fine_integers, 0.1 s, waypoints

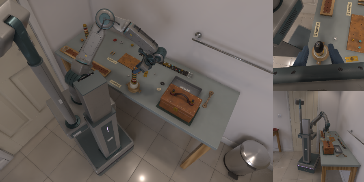R -58 -360 222, 52 32 -79, 52 -86 -1, 49. Base. Camera -650 170 1118, 42 -38 -82, -64 -77 3
-5801,-35990,22234,-27114,-7465,-9182,4865,0,0,0

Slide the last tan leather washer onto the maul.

-5760,-36366,24060,-27190,-7329,-9205,4635,-17,0,1
